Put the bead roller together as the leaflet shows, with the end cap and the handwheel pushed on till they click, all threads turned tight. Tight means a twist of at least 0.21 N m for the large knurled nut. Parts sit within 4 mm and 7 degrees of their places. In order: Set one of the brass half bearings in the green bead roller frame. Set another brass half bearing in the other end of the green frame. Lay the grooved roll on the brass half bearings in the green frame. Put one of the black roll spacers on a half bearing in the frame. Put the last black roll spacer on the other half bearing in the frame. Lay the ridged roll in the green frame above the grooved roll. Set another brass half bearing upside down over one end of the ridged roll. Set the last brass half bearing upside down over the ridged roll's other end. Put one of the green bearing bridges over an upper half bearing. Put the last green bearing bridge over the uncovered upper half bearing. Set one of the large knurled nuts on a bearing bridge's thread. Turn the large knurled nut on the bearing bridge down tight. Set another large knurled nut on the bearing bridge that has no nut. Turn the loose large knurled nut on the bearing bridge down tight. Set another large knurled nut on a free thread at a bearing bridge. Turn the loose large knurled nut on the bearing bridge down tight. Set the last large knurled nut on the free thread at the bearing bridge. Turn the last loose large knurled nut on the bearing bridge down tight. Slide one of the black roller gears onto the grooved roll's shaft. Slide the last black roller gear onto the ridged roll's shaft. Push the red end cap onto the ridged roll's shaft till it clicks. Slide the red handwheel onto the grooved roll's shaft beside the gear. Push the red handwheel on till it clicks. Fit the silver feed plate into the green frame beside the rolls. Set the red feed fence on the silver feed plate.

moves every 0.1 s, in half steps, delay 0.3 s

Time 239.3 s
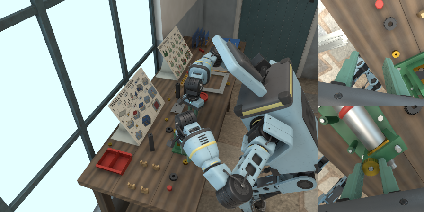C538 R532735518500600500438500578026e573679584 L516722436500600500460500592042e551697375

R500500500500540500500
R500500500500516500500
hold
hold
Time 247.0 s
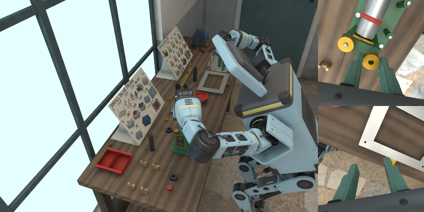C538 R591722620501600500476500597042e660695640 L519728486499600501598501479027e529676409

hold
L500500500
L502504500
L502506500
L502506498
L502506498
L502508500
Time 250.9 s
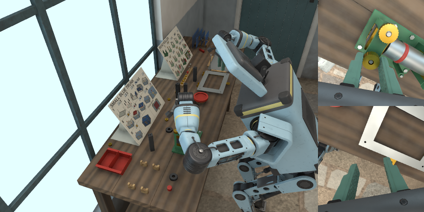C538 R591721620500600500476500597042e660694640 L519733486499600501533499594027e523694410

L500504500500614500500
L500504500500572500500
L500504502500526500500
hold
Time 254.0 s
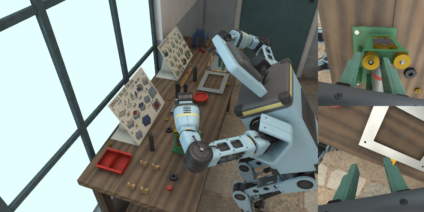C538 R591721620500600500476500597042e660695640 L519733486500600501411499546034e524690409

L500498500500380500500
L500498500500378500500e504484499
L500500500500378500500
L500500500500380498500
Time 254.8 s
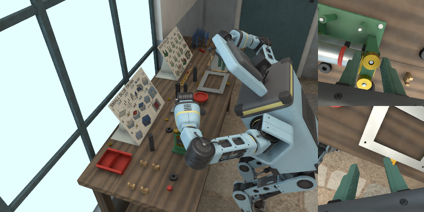C538 R591722620500600500476500597042e661695640 L519733486500600501475501403034e526685409

L500500500502380500500
L500500498500380498500e506484499
L500500498500394498500
L500502500500438500500
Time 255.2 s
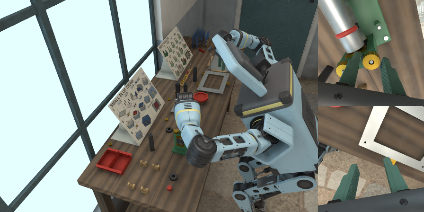C538 R591722620500600500476500597042e660695640 L519733486499600501568502427034e527681408

L500504500500480500482
hold
hold
hold
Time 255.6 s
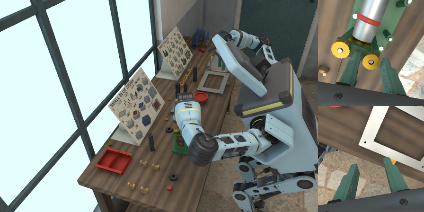C538 R591722620500600500476500597042e660695640 L519733486499600501598501479034e528679408

L500500500500516500500
L500502500500560500500
L500502500500600502500e496510501
L500502500500618502500
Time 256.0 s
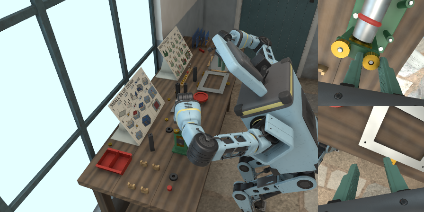C538 R591722620500600500476500597042e660695640 L519733486499600501598501478027e528680408

L500502500500622502500
L500502500500620500500e496514501
L500502500500620500500
L500502500500622500500
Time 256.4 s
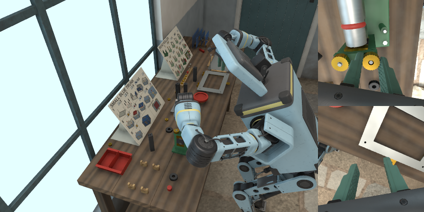C538 R591722620500600500476500597042e661695640 L519733486499600501558501419027e526683408

L500502500500622500500e496512501
L500502500500620500500
L500502500500620502500
L500502500500620502500e498510502
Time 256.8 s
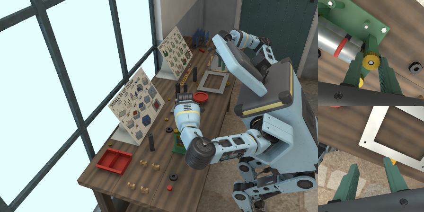C538 R591722620500600500476500597042e661695640 L519733486500600501473501404027e526685409

L500502500500620500500
L500502500500620502500
L500502500500620502500e496512499
L500502500500620502500
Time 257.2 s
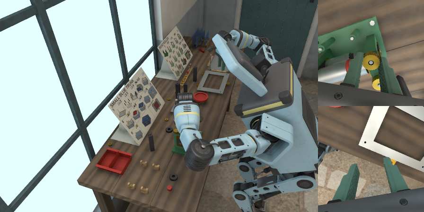C538 R591722620500600500476500597042e660695640 L519734486500600501413500451027e525687409

L500502500500620502500
L500502500500622502500e497512504
L500502500500622502500
L500502500500620500500e498510498
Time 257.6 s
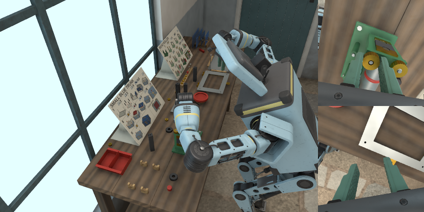C538 R591722620500600500476500597042e661694640 L519734486499600501412499547027e524691409

L500502500500620500500
L500502500500620500500e498510498
L500502500500622500500
L500502500500620500500e498510498
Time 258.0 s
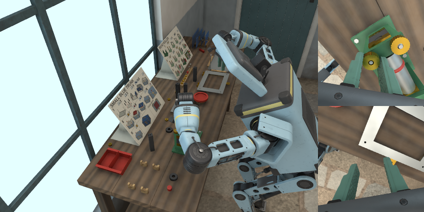C538 R591721620500600500476500597042e660695640 L519734486499600501482499598027e523693410

L500502500500620500500
L500502502500620502500
L500502502500606502500e498508502
L500502502502562500500
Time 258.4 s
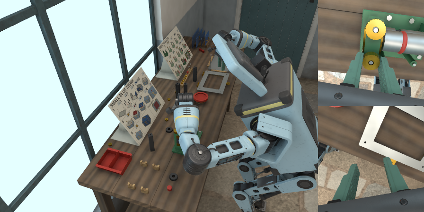C538 R591722620500600500476500597042e661695640 L519734486499600501557500582027e523695410

hold
hold
L500500502500500500510
L500500502500500500508
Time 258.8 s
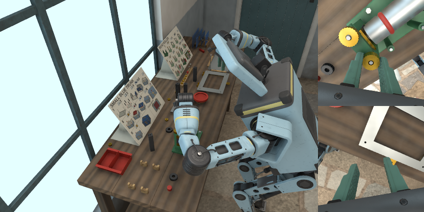C538 R591722620500600500476500597042e661695640 L519734486499600501597500525027e523697410

L500500500500498500500
L500500500500464500500
Re498500500 L500498500500416500500e503490496
L500496500500388500500
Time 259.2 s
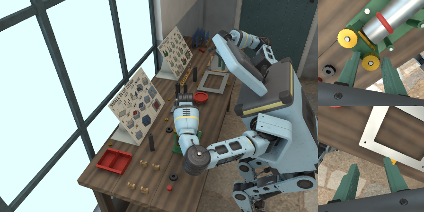C538 R591722620500600500476500597042e661695640 L519734486499600501597500524035e523697410

L500496500502380500500
L500500500502378500500e503490495
L500502500500380498500
L500500500500380498500e504482499
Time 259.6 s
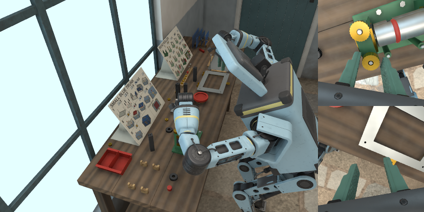C538 R591722620500600500476500597042e661695640 L519733486499600501573500568035e523695410

L500502500500380498500
L500498500500380500500
L500498500500380500500e502488498
L500500500500380500500
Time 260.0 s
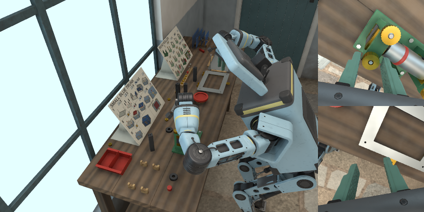C538 R591722620500600500476500597042e660695640 L519734486499600501480499598035e524692409

L500500500500380498500e504484499
L500502500500380498500
L500498500500380500500
L500498500500378500500e502490500
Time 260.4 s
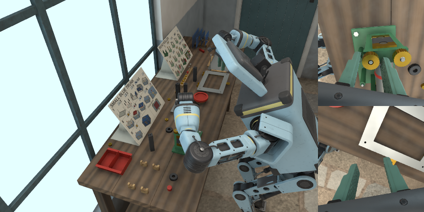C538 R591722620500600500476500597042e661695640 L519733486499600501411499546035e524690409

L500500500500378498500
L500500500500380498500e504484499
L500502500500380500500
L500500500500380500500
